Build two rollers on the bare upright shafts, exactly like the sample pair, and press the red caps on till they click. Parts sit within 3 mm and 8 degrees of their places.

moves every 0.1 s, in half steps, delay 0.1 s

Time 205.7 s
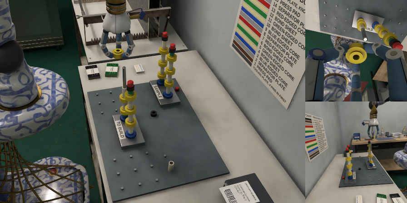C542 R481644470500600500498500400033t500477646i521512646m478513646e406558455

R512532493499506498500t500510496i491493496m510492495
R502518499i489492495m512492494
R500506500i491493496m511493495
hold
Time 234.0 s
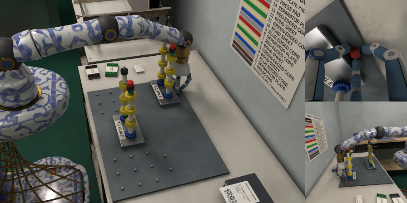C542 R540721523500600502574501432028t500477646i519511646m481511646e468634491

Rt500501500m499500501
Rt500505500i497498500m503498501
hold
Rt500505500i496498500m504497500
Rt500505500i496498500m505497500
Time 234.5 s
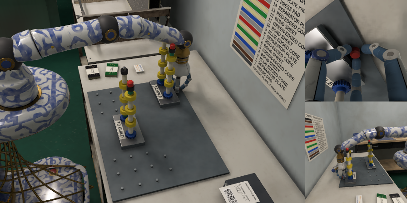C542 R540721523500600502574501432021t500482647i517510646m484510647e468634491

Rt500505500i496498500m505497500
Rt500499500i496498500m500499499
Ri496497500
Rt500505498i497498498m506496497
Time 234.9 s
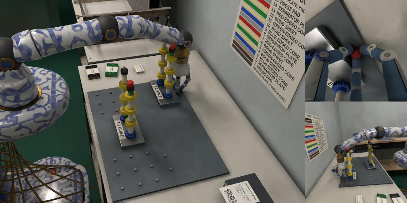C542 R540721523501600503574501432018t500483647i513508647m484509647e468634491

Rt500510496i494496496m512494495
Rt500511496i493496495m513493495
Ri492495495
Rm510492495
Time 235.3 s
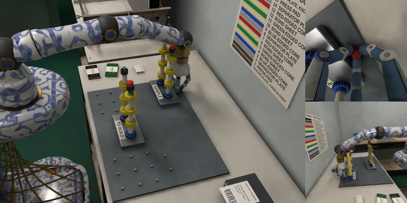C542 R540721523501600503574501432015t500485647i513507646m486509647e468634491

hold
hold
R503478501
R505454502501500497500
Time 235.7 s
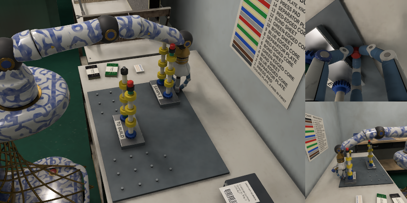C542 R540719523500600503574501432015t500485647i513507646m486509647e468633491

R510432502
R512418503501500497500
R512408503502500495500
R512400503502500495500
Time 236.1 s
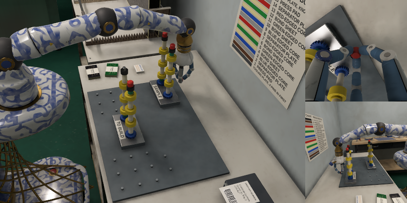C542 R543702524504600504574500432014t500485647i513507646m486509647e467623490

R508396503502500495500i492496496m510491494
R503396503502500495500
R494394501
R487394499501502497500
